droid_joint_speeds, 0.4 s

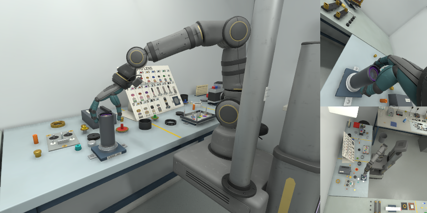R joints -10 2 45 110 6 33 -12, 290 377 122, 0 -2 -100, 45 89 -2, 58, tips 13 4 105, 20 75 106, 5 74 106. Torso joints 462. Base. Camera -226 589 314, 74 -62 -27, -64 -77 2

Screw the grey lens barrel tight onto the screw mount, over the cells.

[0.20, 0.82, 0.27, -0.70, 0.12, 0.99, -1.88, 0.28, 0.000, 0.000, 0.000, 0.000, 0.000, 0.000, 0.000, 0.000, 0.000, 0.001, 0.000, 0.000, 0.000]
